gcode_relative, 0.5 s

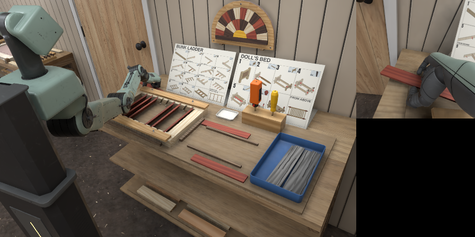R 930 243 832, 23 34 -91, 88 -48 4, 28, tips 22 23 129, 22 89 130, 8 53 89, -13 49 80. Camera -413 -659 1642, 73 40 -56, 41 -91 -12

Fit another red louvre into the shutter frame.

G91 G1 X-0.4 Y-0.3 Z0.1 A-0.3 B0.3 C-0.5 S22.4
M100 (thumb) 0.5 5.3 -0.6
M100 (index) 0.9 -5.0 0.0
